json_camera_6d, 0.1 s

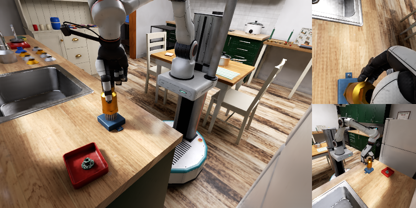R -182 -31 605, -1 98 22, -22 -21 95, 54, tips 17 28 176, 34 102 178, 10 105 178, -14 60 80, -31 60 72. Base. Camera 449, 7 -83 -55
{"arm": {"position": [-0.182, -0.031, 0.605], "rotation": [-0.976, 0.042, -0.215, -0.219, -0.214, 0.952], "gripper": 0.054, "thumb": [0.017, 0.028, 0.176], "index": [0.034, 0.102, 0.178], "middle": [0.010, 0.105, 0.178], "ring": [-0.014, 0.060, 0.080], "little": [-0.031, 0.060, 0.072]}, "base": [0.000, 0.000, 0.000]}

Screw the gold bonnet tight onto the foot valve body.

{"arm": {"position": [-0.180, -0.031, 0.606], "rotation": [-0.997, -0.073, -0.002, 0.012, -0.198, 0.980], "gripper": 0.039, "thumb": [0.026, 0.064, 0.167], "index": [0.032, 0.087, 0.175], "middle": [0.009, 0.087, 0.173], "ring": [-0.014, 0.062, 0.079], "little": [-0.030, 0.059, 0.073]}, "base": [0.000, 0.000, 0.000]}
